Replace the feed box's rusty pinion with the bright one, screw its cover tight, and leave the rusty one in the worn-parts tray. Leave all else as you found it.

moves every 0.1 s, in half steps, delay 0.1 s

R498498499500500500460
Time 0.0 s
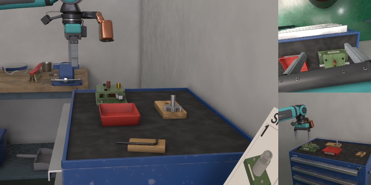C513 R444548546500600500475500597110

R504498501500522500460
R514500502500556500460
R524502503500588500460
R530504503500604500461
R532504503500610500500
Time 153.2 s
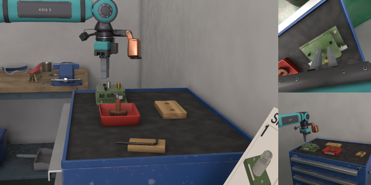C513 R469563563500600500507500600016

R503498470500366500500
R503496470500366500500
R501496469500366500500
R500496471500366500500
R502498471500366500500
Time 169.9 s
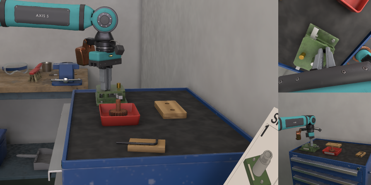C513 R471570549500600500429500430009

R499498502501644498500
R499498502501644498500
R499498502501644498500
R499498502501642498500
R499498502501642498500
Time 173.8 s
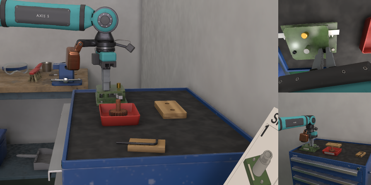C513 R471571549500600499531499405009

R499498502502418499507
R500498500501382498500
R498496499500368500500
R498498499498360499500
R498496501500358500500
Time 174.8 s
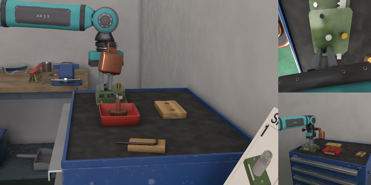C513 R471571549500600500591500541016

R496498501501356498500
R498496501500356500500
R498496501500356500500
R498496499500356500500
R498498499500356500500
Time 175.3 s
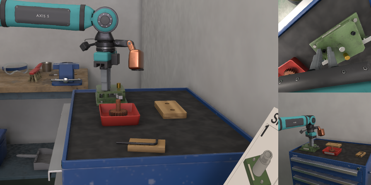C513 R471571549500600500512500599016

R498498499500356500500
R498498501500358500500
R498498501500358500500
R498498499500356500500
R498498499500356500500
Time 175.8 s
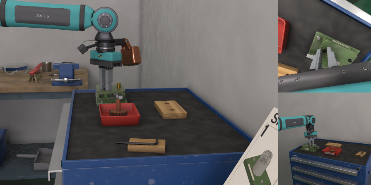C513 R471571549500600499421500562016

R498498499500356500500
R498496501502358501500
R498496501500358500500
R498496499500356500500
R498498499500356500500
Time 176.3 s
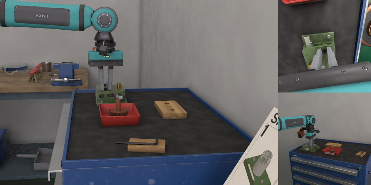C513 R471571549501600500406501465016

R498498499499356502500
R498498501499358502500
R498498501498390499500
R498498501500436500484
R498498499500506500500
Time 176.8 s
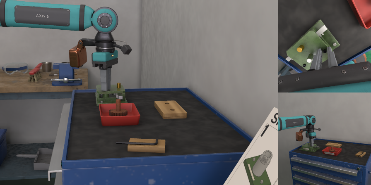C513 R471571549500600500474500403013

R498498501500570500500
R498498501500616500500
R498498501500636500500
R498498501500642500500
R498498501500642500500
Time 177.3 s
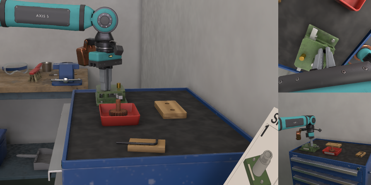C513 R471571549500600500426500433009

R499498502501644498500
R499498502501644498500
R499498502501644498500
R499498502501644498500
R499498502501644498500
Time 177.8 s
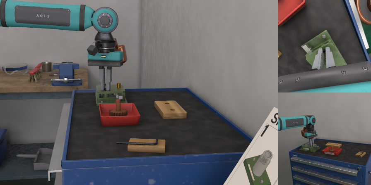C513 R471571549499600500404500529009

R499498502501642498500
R499498502501642498500
R499498502501642498500
R499498502501644498500
R499498502499644498500
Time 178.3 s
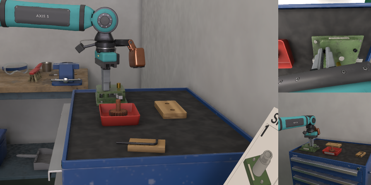C513 R471571549500600500475500597009

R499498502498644499500
R500498500498644499500
R500498500500644500500
R500498500500644500500
R500498500500642500500
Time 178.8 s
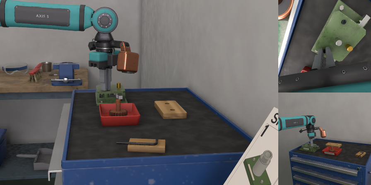C513 R471571549500600500570500571009

R500498500500642500500
R500498500500644500500
R500498500500644500500
R500498500500644500500
R500498500500644500500
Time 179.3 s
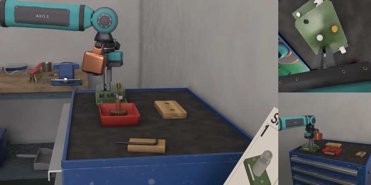C513 R471571549500600500597500477009

R498498499500644500500
R498498499500642500500
R498498501500610500500
R498498501500566500500
hold
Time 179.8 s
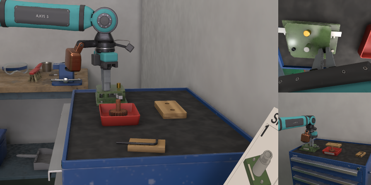C513 R471571549500600500538500407009

hold
hold
hold
R498496501500454500510
R498496501500408500508
R498496499500370500500
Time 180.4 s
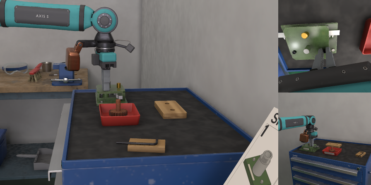C513 R471571549500600500536500407014

R498498499500360500500
R498498499500358500500
R498498501498356499500
R498496501498356499500
R498498501501356498500
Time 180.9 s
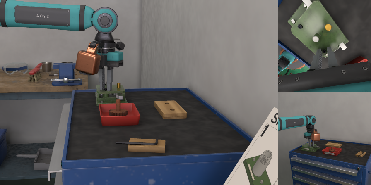C513 R471571549500600500597500476017

R498498499500358500500
R498498499501358498500
R498498499501356498500
R498496501501356498500
R498496501500356500500
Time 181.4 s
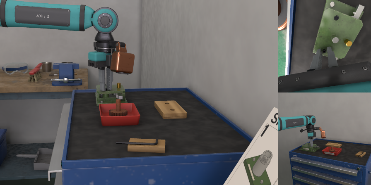C513 R471571549500600500570500571017

R498496501500356500500
R498498499500356500500
R498498499501358498500
R498498499501358498500
R498498501500358500500
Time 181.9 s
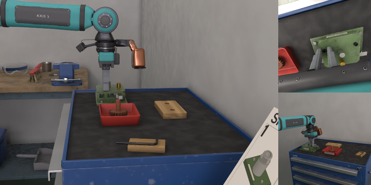C513 R471571549500600500475500597017

R498498501500356500500
R498498499500356500500
R498498499500356500500
R498496499500356500500
R498498501500356500500
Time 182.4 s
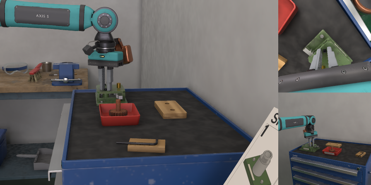C513 R471571549500600500404500529017

R498498501500356500500
R498498499500358500500
R498496499500358500500
R498496499500358500500
R498498501498364501500
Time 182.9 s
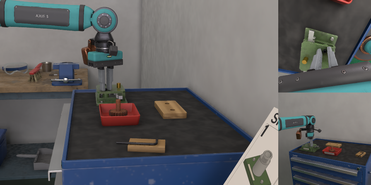C513 R471571549501600500426501433017

R498498501498402499500
R498498501498454499484
R498498499500526500500
R498496501500586500500
R498498501500624500500
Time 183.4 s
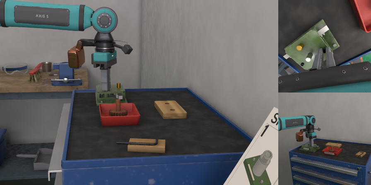C513 R471571549501600500474500403009

R498498501500640500500
R498498501502644501500
R498498501502644499500
R499498502502644499500
R499498502501642498500
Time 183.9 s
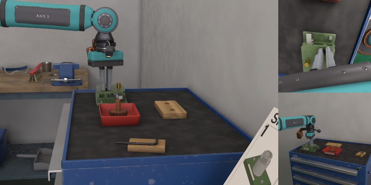C513 R471571549500600500407500464009

R499498502501642498500
R499498502501642498500
R499498502501644498500
R499498502501644498500
R499498502501644498500
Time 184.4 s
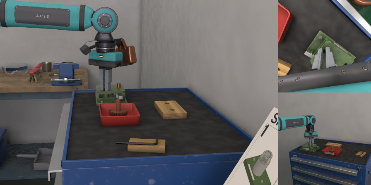C513 R471571549500600500421500561009

R499498502501644498500
R499498502500644500500
R499498502500644500500
R499498502498642499500
R500498500498642499500
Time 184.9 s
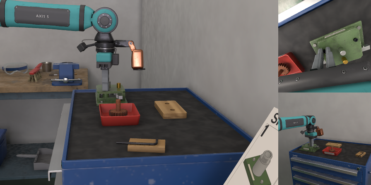C513 R471571549500600500512500599009

R500498500498642499500
R500498500500644500500
R500498500500644500500
R500498500500644500500
R500498500498644499500
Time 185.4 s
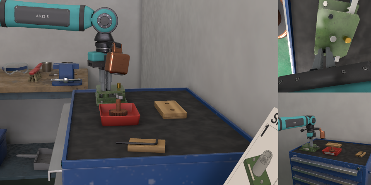C513 R471571549500600500591500541009

R500498500500644500500
R500498500500644500500
R498498499500642500500
R498498499500642500500
R498498499500636500500
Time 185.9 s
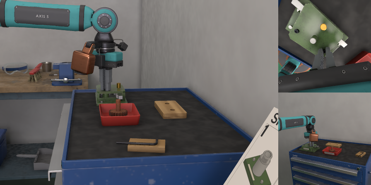C513 R471571549500600500582500443009

R498498501500598500500
R498498501500554500500
hold
hold
hold
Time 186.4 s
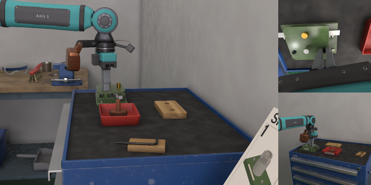C513 R471571549500600500532500405009

hold
R498496501500456500510
R498496501500412500507
R498496499500376500500
R498498499500364500500
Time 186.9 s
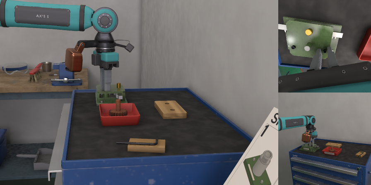C513 R471571549500600500557500418016

R498498499500362500500
R498498501500360500500
R498496501500360500500
R498498501501360498500
R498498499501362498500
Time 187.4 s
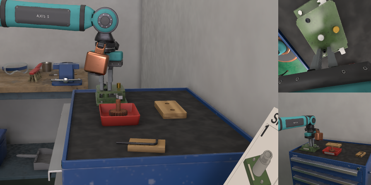C513 R471571549500600500600500503016

R498498499501362498500
R498496499498362499500
R498496501498362499500
R498498501500362500500
R498498501500362500500
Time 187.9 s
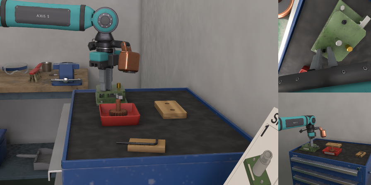C513 R471571549500600499552501585016

R498498499501360498500
R498498499501360498500
R498498499500360500500
R498498499500362500500
R498498501500362500500
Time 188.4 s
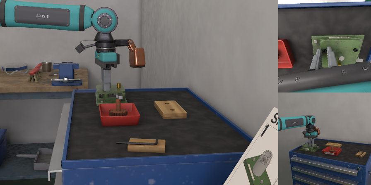C513 R471571549500600499456501590016

R498496501500370500500
R498496501500406500500
R498496499500454500484
R498498499502524501500
R498498499502578501500
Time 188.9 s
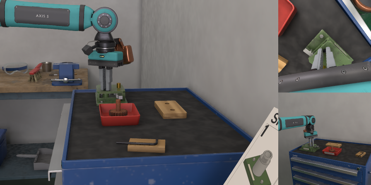C513 R471571549500600500409501542009

R498498499500614500500
R498498499500628500500
R498498499500632500500
R498498499500632500500
R498498501500632500500
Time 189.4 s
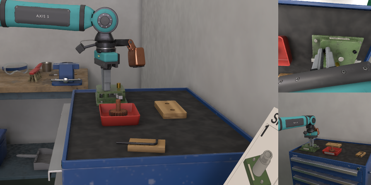C513 R471571549500600500467500594009

R498498501500632500500
R498498501500632500500
R498498501500630500500
R498498501500630500500
R498498501500630500500
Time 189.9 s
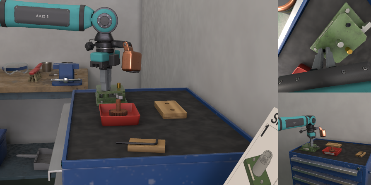C513 R471571549500600500557499582009

R498498501500632500500
R498498501500632500500
R497498503500632500500
R499498504500632500500
R499498504502632501500
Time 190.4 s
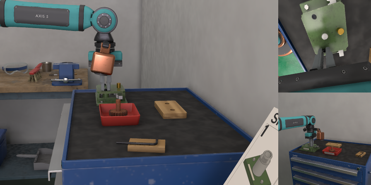C513 R471571548501600500600499502009

R499498504502632501500
R499498502502630501500
R499498502502624501500
R498498499500590500500
R498498499500550500500
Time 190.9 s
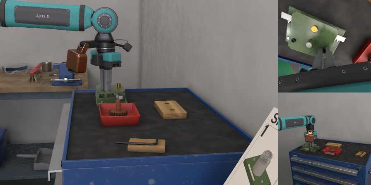C513 R471571549500600500562500422009

hold
hold
hold
hold
R498498501500500500510
R498498501500500500507
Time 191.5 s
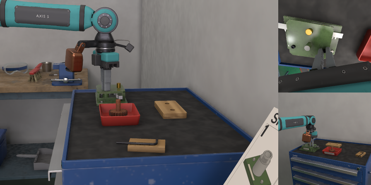C513 R471571549500600500551500414009

hold
hold
R498482499
R499454496
R501438473502504499500
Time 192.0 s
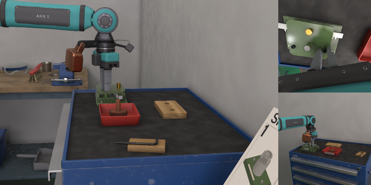C513 R471571549500600500551500414016

R507442438506512500500
R514462400511518499497
R519482376515520500500
R520496366515522500500
R519498362515522500500
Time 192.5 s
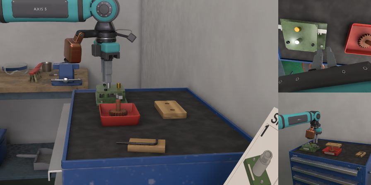C513 R473562536500600505544505410013

R519500362515522500500
R519500362515522500500
R521500362514522502500
R518498364514524502500
R520500364514524502500
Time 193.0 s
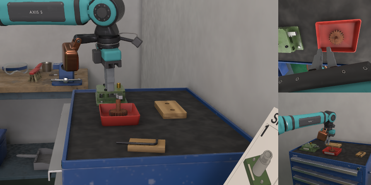C513 R478562507501599516530515406013

R518500364514522502500
R518500364513522504500
R521498362515522504500
R520498364515522504500
R520500366515522504500
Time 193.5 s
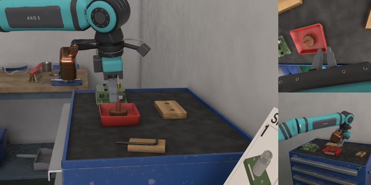C513 R483562479502596527513526404013

R518502372513520504500
R516508380513518506500
R514514392511516505500
R512522406509514505500
R511530424507512504500
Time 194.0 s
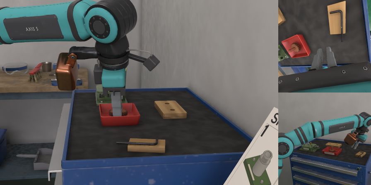C513 R487563452503593536499536407013

R508536444508510502500
R506540464506508502500
R502538484
R501528498
R499514504
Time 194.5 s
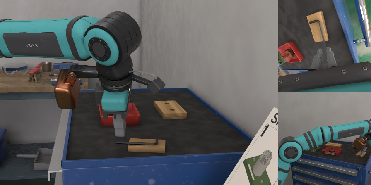C513 R489571441504591541492541409013

hold
hold
R498498501
hold
R497500503
R499508510
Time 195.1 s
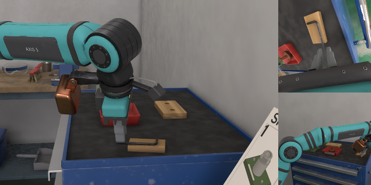C513 R489573441504591540491541409013

R499518516
R501524519
R499526518
R500522515
R499516512
